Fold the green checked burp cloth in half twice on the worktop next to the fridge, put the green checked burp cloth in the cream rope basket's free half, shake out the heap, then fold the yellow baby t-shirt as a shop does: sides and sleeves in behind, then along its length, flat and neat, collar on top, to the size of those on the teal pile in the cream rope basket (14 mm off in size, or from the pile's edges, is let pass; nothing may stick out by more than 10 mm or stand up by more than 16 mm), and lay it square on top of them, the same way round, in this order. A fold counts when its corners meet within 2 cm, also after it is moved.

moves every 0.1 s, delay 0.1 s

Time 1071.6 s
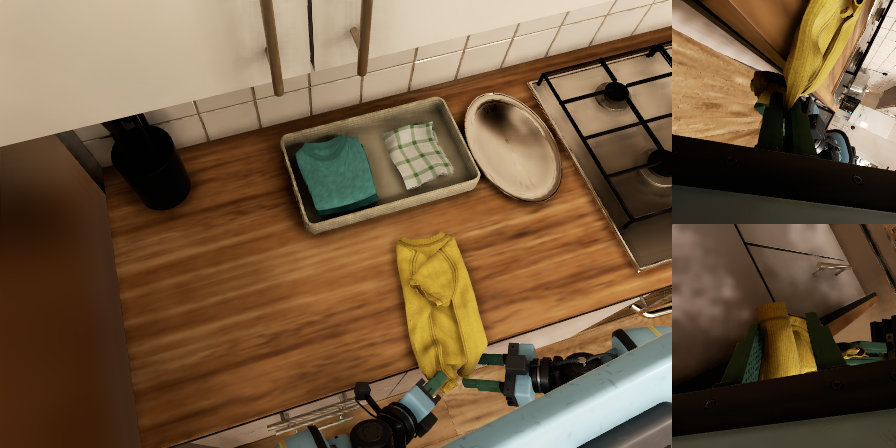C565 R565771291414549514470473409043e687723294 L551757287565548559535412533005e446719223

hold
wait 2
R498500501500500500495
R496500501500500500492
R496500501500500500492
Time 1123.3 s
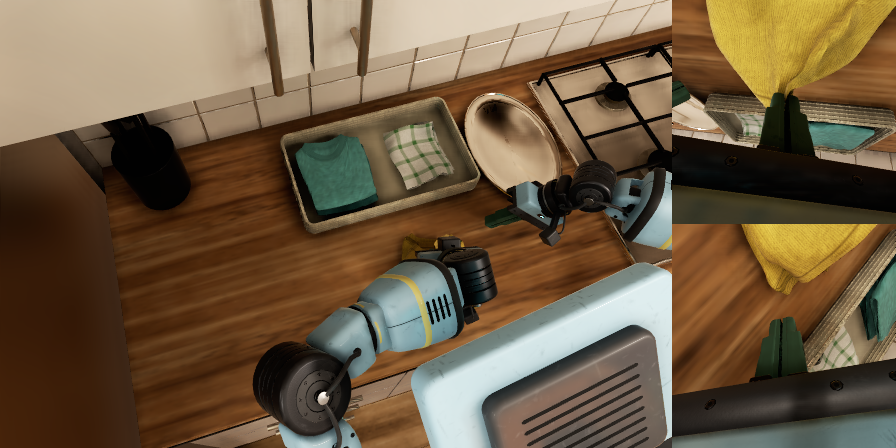C565 R577742360439579505422438508000e676695316 L549734341496585552400500492002e489667270

L500501500
hold
hold
hold
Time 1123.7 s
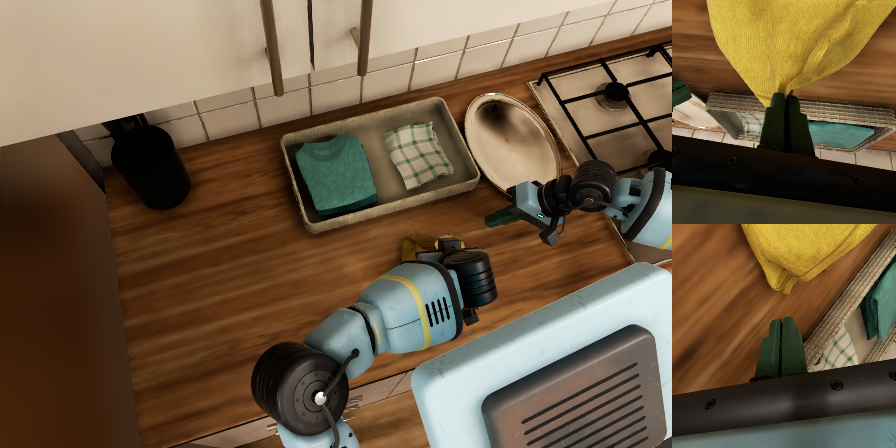C565 R577742360439579505422438508000e676695316 L549734340496585553400500492002e489667270

L501498497501499500500
L502496494502498500500e497501500
L502494492504498501500e495504501
L502494490505498501500e494506501
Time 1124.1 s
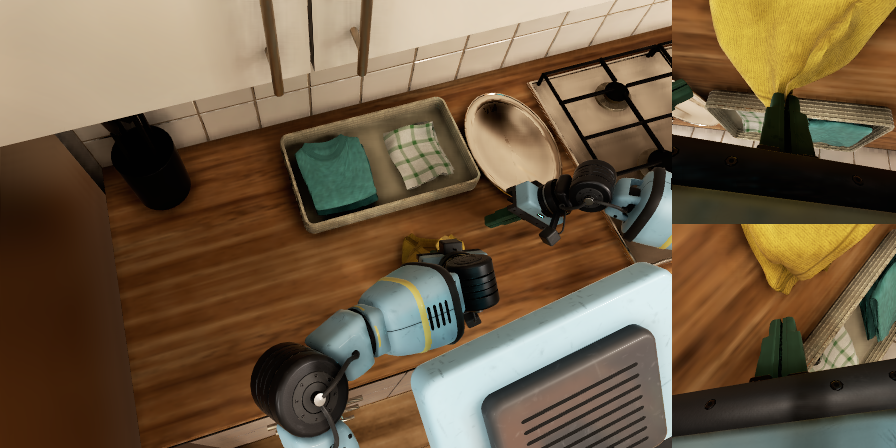C565 R577742360439579505422438508000e676695316 L549733339495584554400500490002e488667270

L503493489505498501500e494506501
L503492489505497501500e495506502
L503493491504497501500e497504502
L502494492503498500500e499501500
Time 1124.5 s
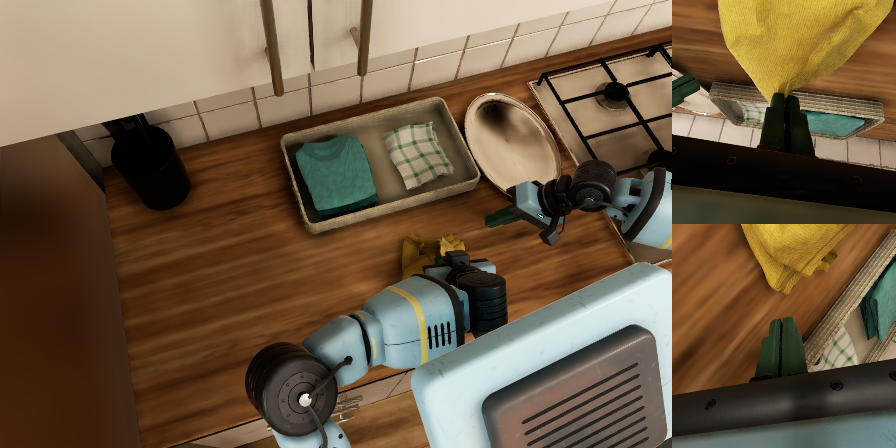C565 R577741360439579505422438508000e676695316 L550730334492579560401500487002e486670270

L502495494503499500500e500499499
L501497496502499500500
L501499497501499500500
hold
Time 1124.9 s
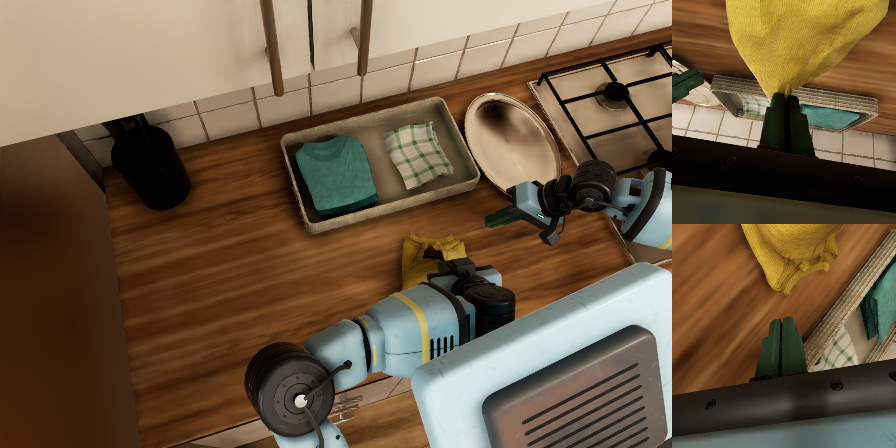C565 R577742360439579505422439508000e676695316 L551728332491577563401500485002e485670270

hold
hold
hold
B495500500
B483500500
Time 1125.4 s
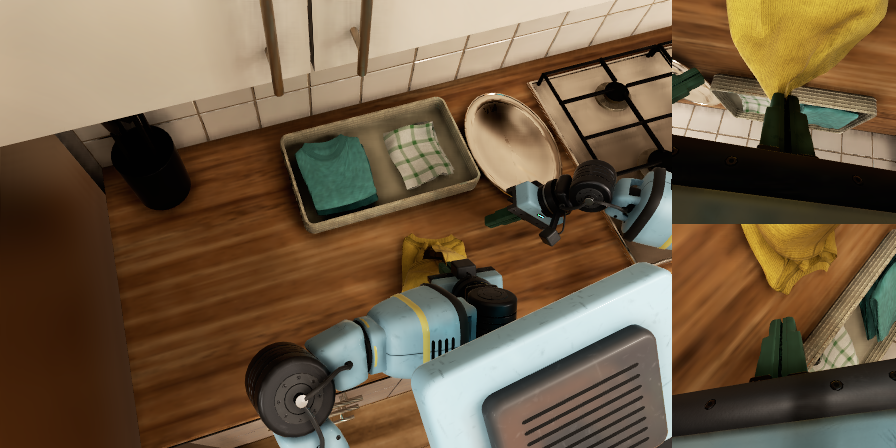C565 R577742360439579505422439508000e676695316 L551728331490577563401500485002e485670270

B468500499
R501497496501500500500 B459500499
R501497496 L501497496 B460500499
B472500499
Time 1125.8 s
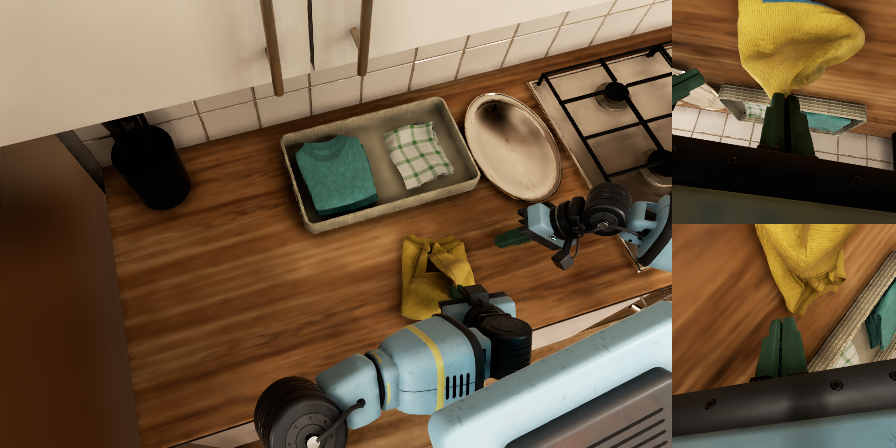C565 R581742349439579505421439508000e680695305 L555728320490577563401500485002e489670259

B489500499
hold
hold
hold
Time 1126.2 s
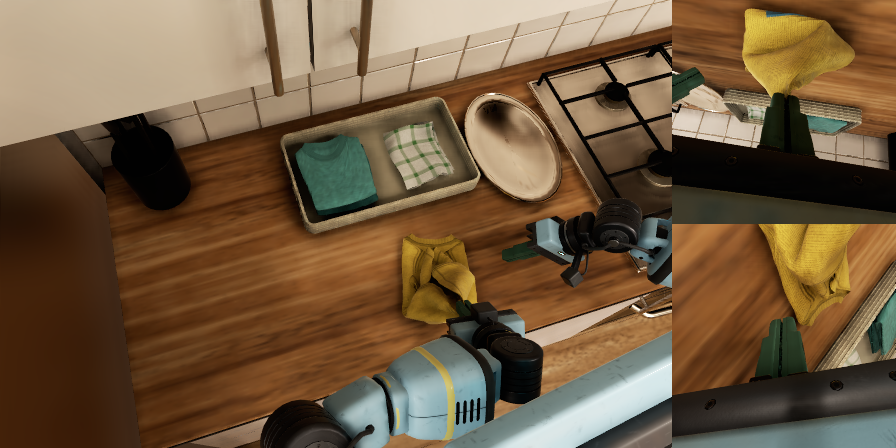C565 R583742342439579506421439508000e682695297 L557728314491577563401500485002e491670252

hold
hold
hold
hold
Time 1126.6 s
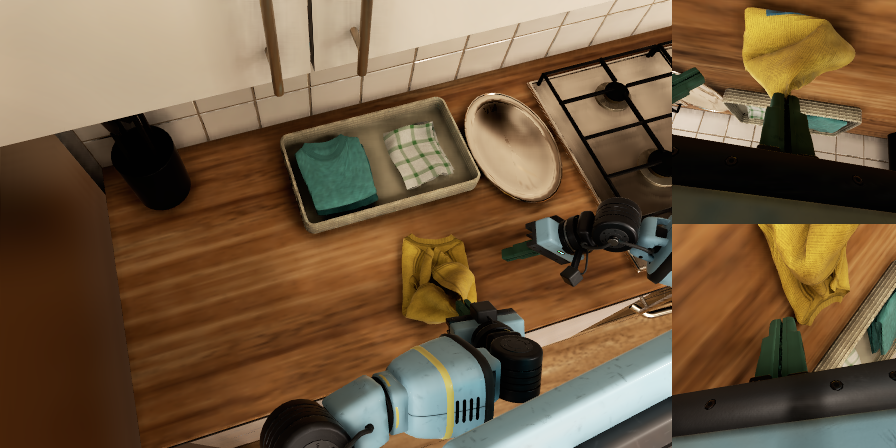C565 R583741342439579506421439508000e682695298 L557728313491577564401500485002e491670253

hold
hold
hold
hold
R494497502500501498507
